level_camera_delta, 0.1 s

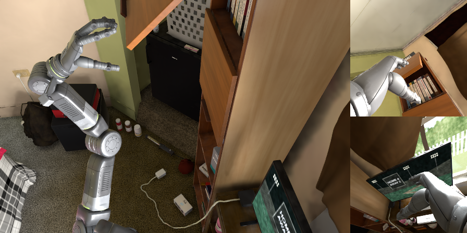R 144 813 85, 20 45 87, 98 -2 -22, 96, tips 15 -12 123, 21 106 124, 4 106 125, -13 107 122, -28 104 102. L -158 420 566, 99 9 13, -9 100 -1, 96, tips 15 12 123, 21 -105 124, 4 -107 126, -13 -107 122, -28 -104 102. Camera 1253, -1 77 64, 100 1 0

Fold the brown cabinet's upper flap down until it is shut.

R501500500 L522483501500499499500t500500500i500500500r500500500l500500500
